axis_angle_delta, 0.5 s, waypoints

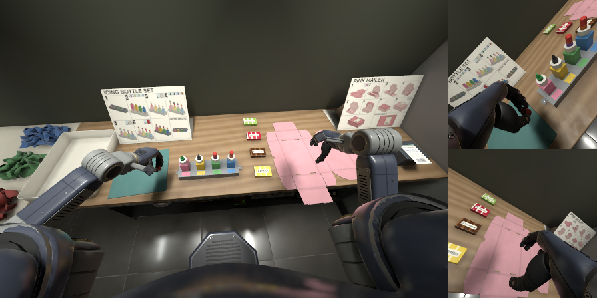R 410 -399 217, 0 0 -100, 97 -25 0, 68, tips 15 5 124, 24 88 125, 7 88 125, -10 41 66, -22 39 59. L 423 251 155, 0 0 -100, -96 29 0, 10, tips 16 -33 124, 23 -59 125, 6 -58 126, -10 -41 58, -21 -40 52. Base. Camera 104 -5 710, 57 -4 -82, -7 -100 0

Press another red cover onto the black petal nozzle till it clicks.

right position: 0.0 0.0 0.0; gripper: 6.8; thumb: 0.1 0.0 -0.1; index: 0.0 0.0 0.0; middle: 0.0 0.0 0.0; ring: 0.0 0.0 0.0; little: 0.0 0.0 0.0
left position: 3.2 -10.6 2.5; rotation: 0.01 -0.10 -1.00 0.7; gripper: 0.0; thumb: 0.0 -1.0 -0.3; index: -0.1 0.4 -0.1; middle: 0.0 0.6 -0.3; ring: 0.0 -0.1 -0.1; little: 0.0 -0.1 -0.1
base: 0.0 0.0 0.0
